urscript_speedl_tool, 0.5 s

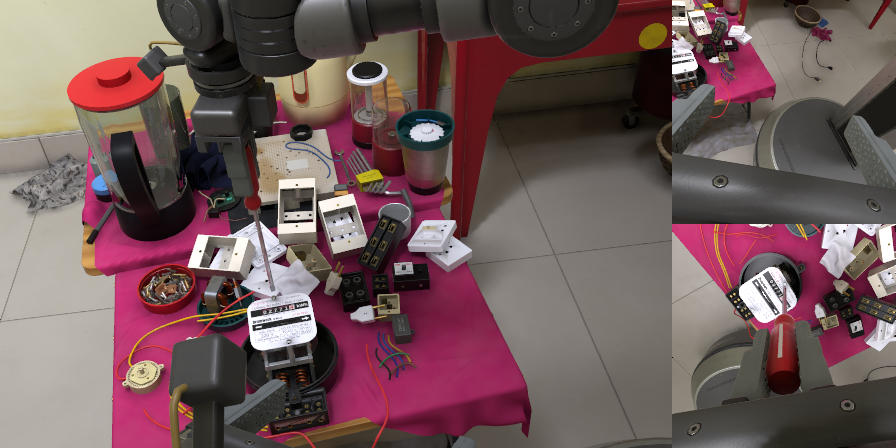R -144 507 666, 0 100 0, 15 0 99, 20. L -19 380 250, 39 49 78, 91 -5 -42, 110. Camera 808, -6 66 75, 100 9 0

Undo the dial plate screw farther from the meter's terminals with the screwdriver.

speedl(in_tool([0.000, 0.001, 0.023, 0.00, 0.00, -0.04]), a=5) # right
rq_move(255) # right
speedl(in_tool([0.000, 0.000, 0.000, 0.00, 0.00, 0.00]), a=5) # left
rq_move(0) # left
